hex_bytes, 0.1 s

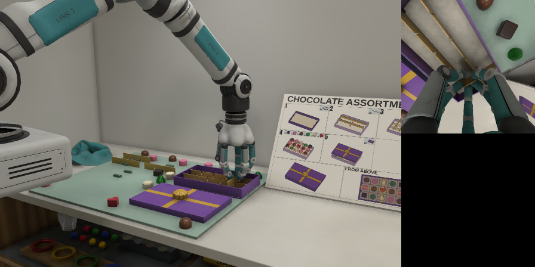R 97 347 1042, 0 100 0, 87 0 -49, 21, tips 0 -20 146, 20 -3 147, 10 15 147, -10 15 147, -20 -3 147. Base. Camera 401, 0 21 98, 100 1 0

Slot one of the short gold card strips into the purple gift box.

800800800800800800DC98008187FD7F78137F47F07F97FF80F7F97FF81E8057F9800800800
